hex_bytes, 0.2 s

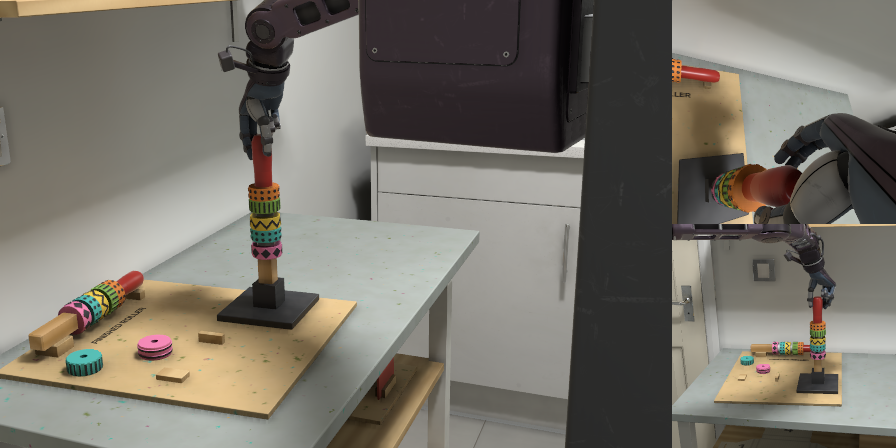R -123 263 1275, 14 97 -21, -44 25 86, 40, tips 13 13 104, 20 66 105, 5 66 105, -8 33 55, -18 33 50. Base. Camera 541, -1 29 96, 100 2 0

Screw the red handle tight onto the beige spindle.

8017FE80777E55B34D803800800800800800800800800800800800800800800800800800800
